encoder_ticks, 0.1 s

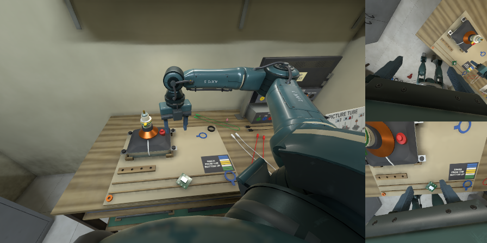R joints 100 56 -97 112 -84 90 75, 427 -240 241, 1 0 -100, -34 -94 0, 65. L joints 146 11 -139 47 -31 108 -159, 500 182 564, 0 0 -100, 0 -100 0, 110. Torso joints 421. Base. Head -34 39. Camera 100 -49 581, 64 -44 -62, -57 -82 0
3190,2685,949,3317,1088,3068,2900,65,3705,2170,468,2582,1698,3282,244,110,421,0,0,2048,1656,2488

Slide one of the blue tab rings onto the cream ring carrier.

3161,2787,934,3430,1045,3043,2890,65,3705,2170,468,2583,1697,3281,244,110,421,0,0,2048,1656,2488
